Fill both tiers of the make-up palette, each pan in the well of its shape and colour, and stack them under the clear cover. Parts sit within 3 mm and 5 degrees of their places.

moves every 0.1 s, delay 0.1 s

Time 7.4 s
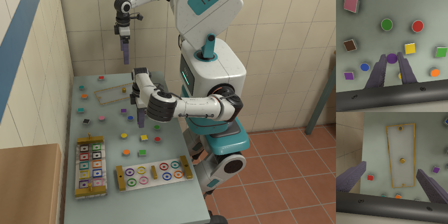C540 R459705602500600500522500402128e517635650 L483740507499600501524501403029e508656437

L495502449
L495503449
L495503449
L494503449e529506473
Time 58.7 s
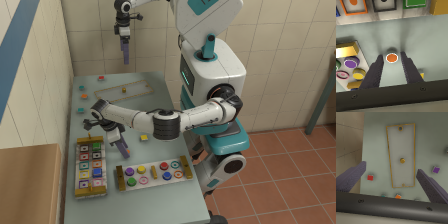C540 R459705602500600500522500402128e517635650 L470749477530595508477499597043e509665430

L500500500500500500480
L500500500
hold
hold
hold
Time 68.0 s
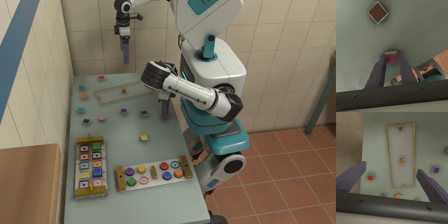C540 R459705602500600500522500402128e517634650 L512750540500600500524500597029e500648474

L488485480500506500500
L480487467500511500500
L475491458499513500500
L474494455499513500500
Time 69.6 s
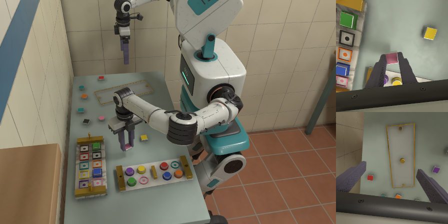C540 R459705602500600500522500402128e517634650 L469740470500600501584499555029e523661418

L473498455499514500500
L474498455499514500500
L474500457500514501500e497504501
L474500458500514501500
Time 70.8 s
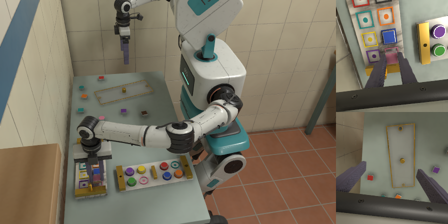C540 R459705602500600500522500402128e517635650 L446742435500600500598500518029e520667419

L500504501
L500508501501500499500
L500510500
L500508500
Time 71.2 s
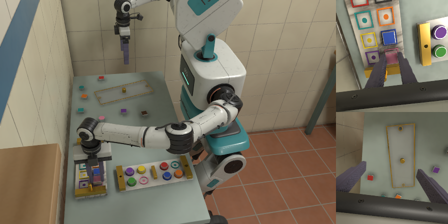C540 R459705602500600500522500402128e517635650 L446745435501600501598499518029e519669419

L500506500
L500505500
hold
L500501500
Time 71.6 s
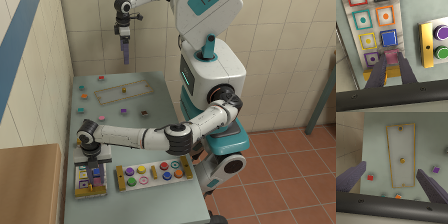C540 R459705602500600500522500402128e517635650 L446747435501600501598499518029e519670419

hold
hold
L500500500500500500510
L500500500500500500509
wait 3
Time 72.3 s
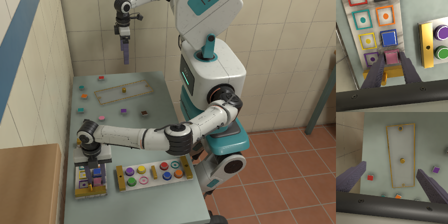C540 R459705602500600500522500402128e517635650 L446747435501600501598499518038e519670419

hold
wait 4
L500493502
L502485506
L507482521
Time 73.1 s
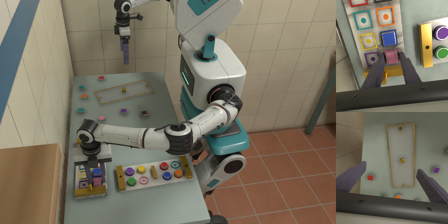C540 R458705602500600500522500402128e517635650 L447744436501600501598499518038e519668419

L513484537500498500506
L516490546
L517495549500498500500e498489505
L518499551500498500500e494489508
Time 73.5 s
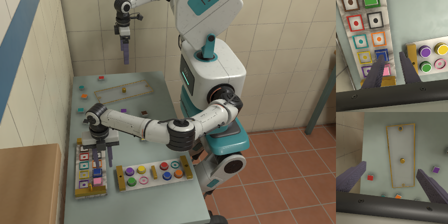C540 R459705602500600500522500402128e517635650 L454739455500600500598500521038e520664420

L518500551500498500500
L517500551501498500500
L517501550501497499500
L518501550
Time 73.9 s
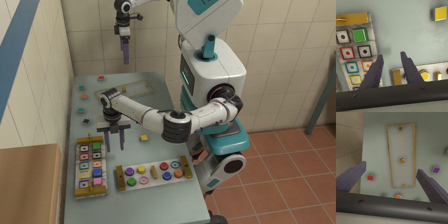C540 R459705602500600500522500402128e517634650 L462739477500600500597500524044e515661425

L518501551500498500500
L517502551500498500500e483492524
L517502551501498500500e483491527
L518502550501497500500
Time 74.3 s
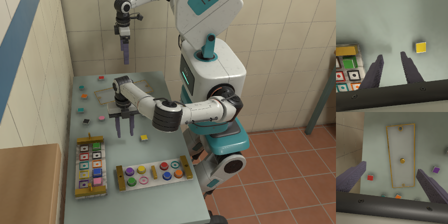C540 R459705602500600500522500402128e517634650 L470740499500600500596500527044e508657436

L518502550
L517502551501498500500
L517503551500498500500
L517503550500498500500
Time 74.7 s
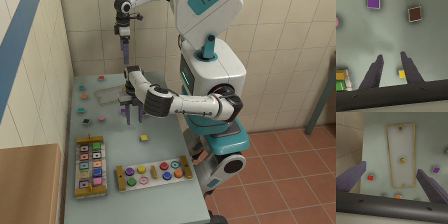C540 R459705602500600500522500402128e517634650 L479741521500600499595500531044e501655452

L517503548501498500500
L515503542501498500500e492498535
L512503534501498500500e495498531
L507503523
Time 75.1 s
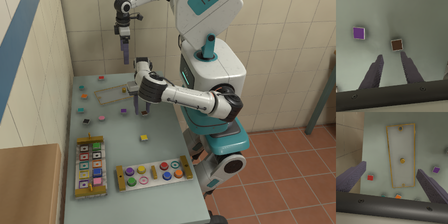C540 R459705602500600500522500402128e517634650 L486742539500600500594500534044e497655468

L504503513
L502502505
hold
L500500500
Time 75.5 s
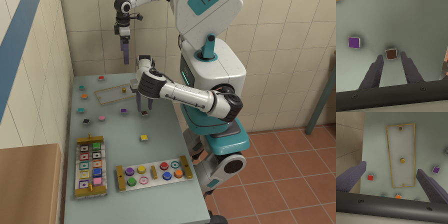C540 R459705602500600500522500402128e517635650 L487743543500600500594500534044e497655471

hold
L499501500
L499508500
L499516500500499499500
L499517501
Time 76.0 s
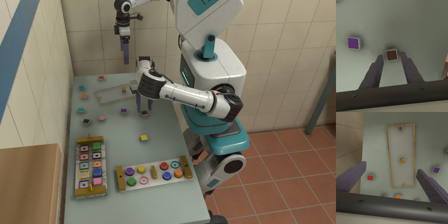C540 R459705602500600500522500402128e517635650 L487747543500600500594500534044e496657471

L500513500
L500506500
hold
hold
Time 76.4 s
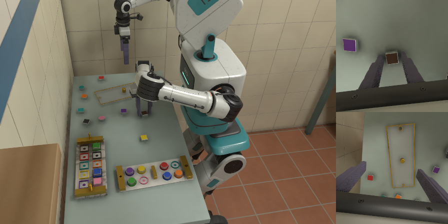C540 R459705602500600500522500402128e517635650 L486750543501600500594499535044e495659472

L500500500499500500475
L500501500
hold
hold
hold
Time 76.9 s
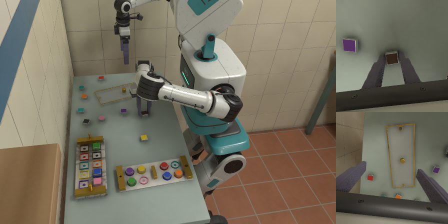C540 R459705602500600500522500402128e517635650 L486750543501600499594500535029e495659473

hold
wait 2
L499493498
L495485495501501500500
L485480485
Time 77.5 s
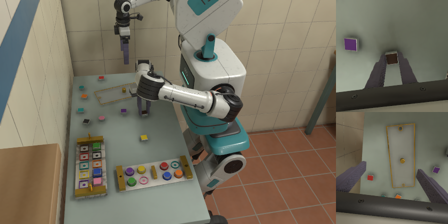C540 R459705602500600500522500402128e517635650 L486747542500600500594500534029e496658471

L475479473500502500500
L470480467499503500500
L467483464499503500500
L466485463499502500500
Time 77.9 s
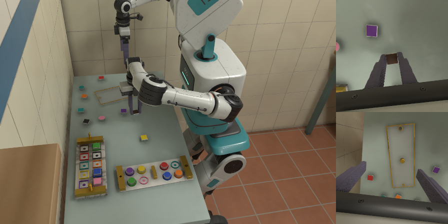C540 R459705602500600500522500402128e517635650 L473739529500600500595500531029e498656460

L466486463500502500500
L465486463500503500500
L465487463499503500500
L465488463499503501500e503499492
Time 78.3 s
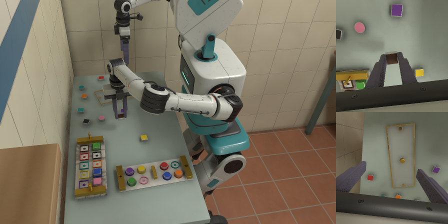C540 R459705602500600500522500402128e517635650 L457733513501600500596499527029e500658452

L465489463499503501500
L465490462500503501500
L465492463500503500500
L464494462499502500500
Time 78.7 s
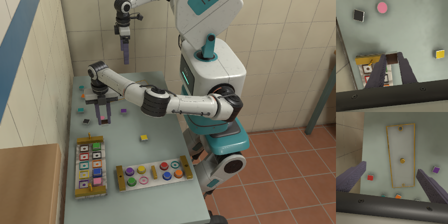C540 R459705602500600500522500402128e517634650 L441728497501600500597499523029e500659450

L465498463499502501500
L468508466499503501500
L472519470499503501500
L481528482
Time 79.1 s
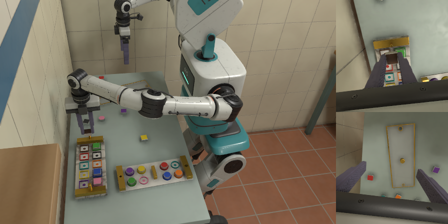C540 R459705602500600500522500402128e517634650 L427731482501600500598499519029e496666455

L491530493
L498524498
L500515500
L500507500
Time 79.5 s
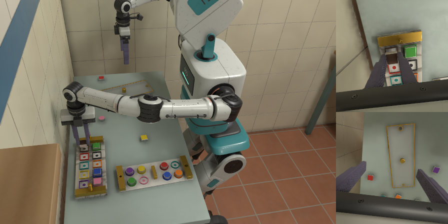C540 R459705602500600500522500402128e517634650 L425741480500600499598500519029e495671455

hold
hold
hold
L500503501
L500507502
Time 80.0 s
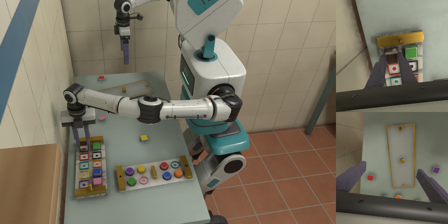C540 R459705602500600500522500402128e517634650 L425742480500600499598500519029e495671455

L500509501
L500508500501501500500
L500507500
L500506500500500500500
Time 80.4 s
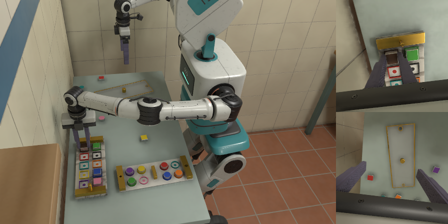C540 R459705602500600500522500402128e517634650 L425746480501600500598499518029e495673455

hold
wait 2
L500500500500500500510
L500500500500500500509
hold
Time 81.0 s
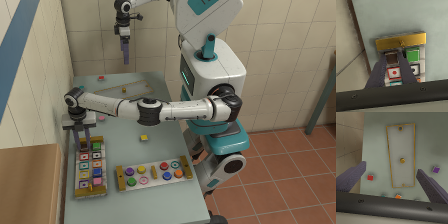C540 R459705602500600500522500402128e517634650 L425747480501600499598500518029e495674455

hold
hold
hold
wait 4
L500492500
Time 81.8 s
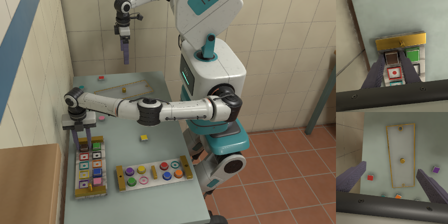C540 R459705602500600500522500402128e517634650 L425747480501600499598500518038e495674455

L500483501
L501470505500498500500
L502462512500496500506
L505467527500492500500
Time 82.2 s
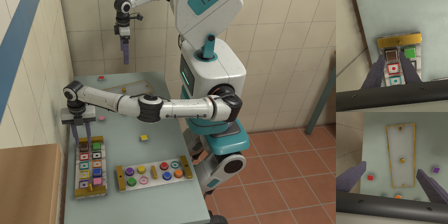C540 R459705602500600500522500402128e517634650 L425735483500600500598500521038e495668457

L508481541500487500500
L509494549500484500500
L509502551500484500500
L509506551501484500500e497497525
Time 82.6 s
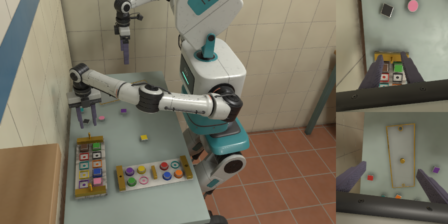C540 R459705602500600500522500402128e517634650 L429731502500600499591500542044e494665465

L510509550501484500500
L510512549500484500500
L509515546500485500500
L506518537500488500500
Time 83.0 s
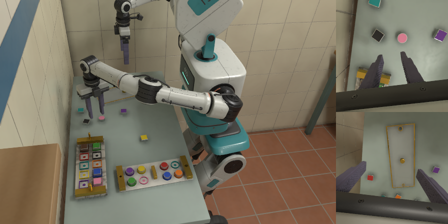C540 R459705602500600500522500402128e517635650 L434736524501600499578500562044e493666478

L504519526501491501500
L503517514501495501500
L501512504
L500506500
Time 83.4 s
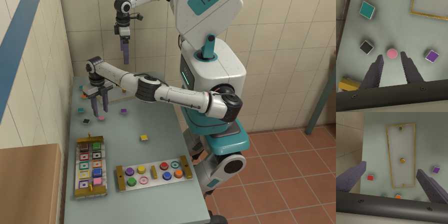C540 R459705602500600500522500402128e517635650 L436743531500600500573500569044e493669482

hold
hold
L500509501
L500517501500500499500
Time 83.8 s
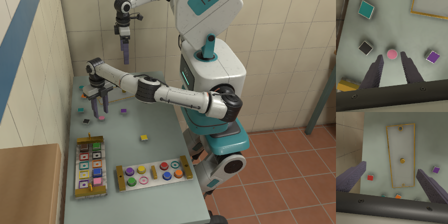C540 R459705602500600500522500402128e517635650 L436744531500600500573500569044e493670482

L500517501
L500512500
L500507500
hold
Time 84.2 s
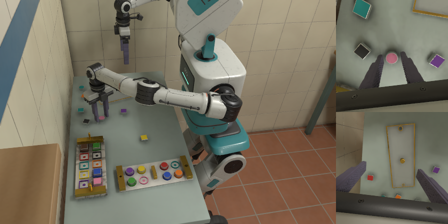C540 R459705602500600500522500402128e517635650 L436750531501600500573499569044e492673483

hold
L500500500500500500480
hold
hold
hold
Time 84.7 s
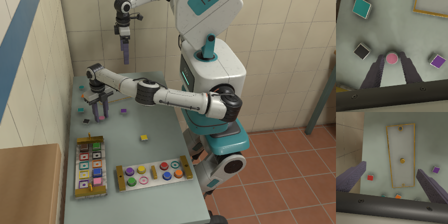C540 R459705602500600500522500402128e517635650 L436750531501600500573500569029e492673483

L500501500500500500492
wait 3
L502493497
L505487492500499500500
L514485478500497500500
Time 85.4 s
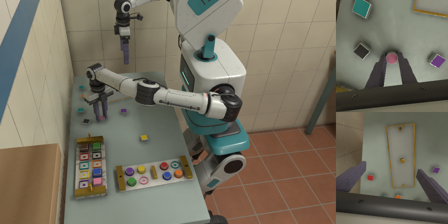C540 R458705602500600500522500402128e517635650 L436748530500600500573500569029e493671480

L523487465500496500500
L528490457500495500500
L530494454500495499500
L530496453500495499500e520484449
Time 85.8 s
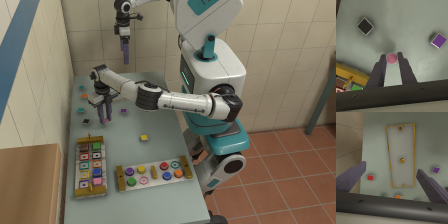C540 R459705602500600500522500402128e517635650 L446744515499600500568501573029e497663456

L530497453500494499500
L531497454500494499500
L530498454500495498500
L530498453499495498500
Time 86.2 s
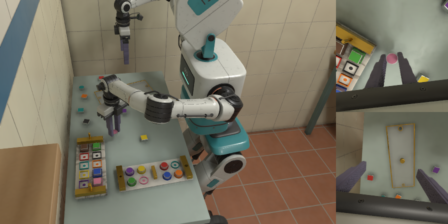C540 R459705602500600500522500402128e517635650 L458742494499600501562500579029e508658435

L530498453499495499500
L530498454500495500500
L530499454500495499500e540500466
L529499454499495499500e541501470
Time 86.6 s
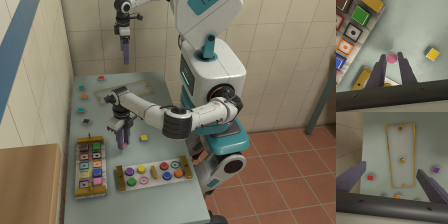C540 R459705602500600500522500402128e517635650 L471741474500600501556499583029e524658418

L529499454499495499500e543507471
L530500454499495499500e545509474
L529501456500495499500e545512478
L525503462500495499500e540513483
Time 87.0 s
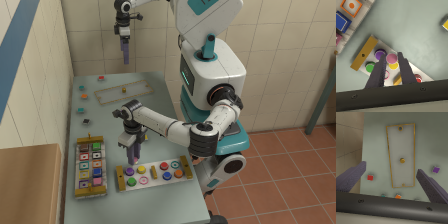C540 R459705602500600500522500402128e517635650 L484741453500600501549500587029e544662406

L520505469499496499500
L512506480
L506507491499499500500
L502505496
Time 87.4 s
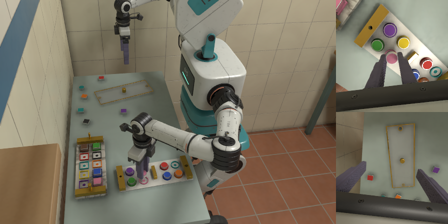C540 R459705602500600500522500402128e517635650 L491743442501600500545500589029e554667402

hold
hold
hold
L500504501501500500500
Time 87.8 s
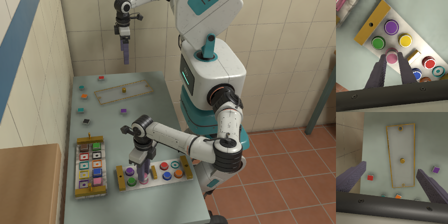C540 R459705602500600500522500402128e517634650 L491744441500600500545500589029e554667402

L500508501
L500509500
L500508500
L500507500
